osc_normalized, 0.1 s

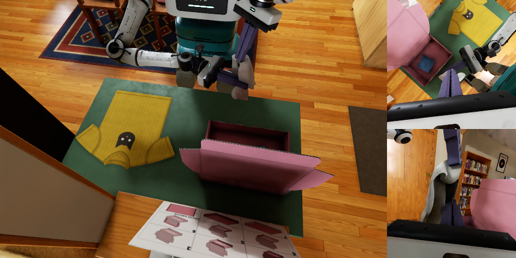R 414 216 266, 34 94 5, 94 -34 0, 2. L 392 181 376, 19 -17 -97, -64 -77 1, 2. Base. Camera 968 180 903, -46 -15 -87, -22 97 -5

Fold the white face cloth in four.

[0.000, 0.000, 0.000, 0.000, 0.000, 0.000, 1.00, 0.002, 0.006, -0.005, -0.003, -0.006, -0.015, 1.00, 0.000, 0.000, 0.000]
